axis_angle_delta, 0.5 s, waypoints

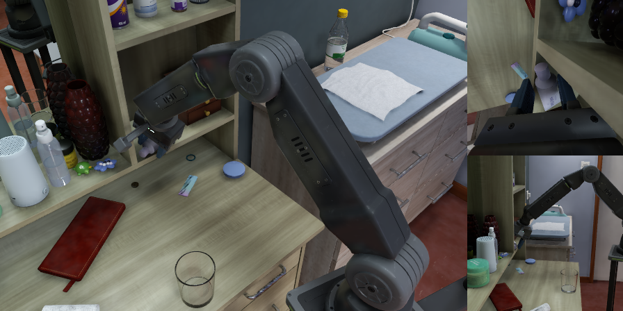R 542 173 183, 39 12 -91, 75 54 39, 42. Camera -213 347 802, 68 -34 -66, -44 -90 1

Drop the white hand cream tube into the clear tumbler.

position: -1.5 -0.3 0.8; rotation: -0.34 0.88 0.33 0.1; gripper: 2.9
